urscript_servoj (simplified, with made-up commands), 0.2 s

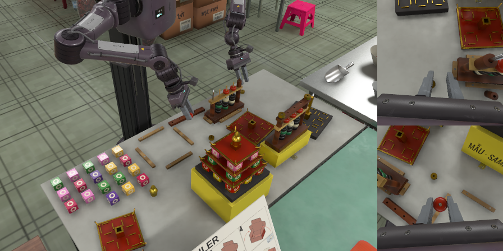R joints 90 84 -107 127 -53 -20 -71, 434 -287 961, 40 12 -91, 29 -96 0, 27. L joints 92 41 -119 112 -41 -30 -49, 505 102 914, 47 -17 -87, -35 -94 0, 26. Torso joints 794. Base. Camera 933 -1152 1812, -37 64 -67, 86 50 0
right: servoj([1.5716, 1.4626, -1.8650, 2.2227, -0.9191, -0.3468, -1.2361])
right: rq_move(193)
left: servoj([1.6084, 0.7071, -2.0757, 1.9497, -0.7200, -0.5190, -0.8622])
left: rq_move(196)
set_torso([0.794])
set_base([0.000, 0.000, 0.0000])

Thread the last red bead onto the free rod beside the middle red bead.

right: servoj([1.6214, 1.2336, -1.8380, 2.1918, -1.0534, -0.4236, -0.8579])
right: rq_move(255)
left: servoj([1.6012, 0.7077, -2.0800, 1.9358, -0.7040, -0.5155, -0.8783])
set_base([0.000, 0.000, 0.0001])
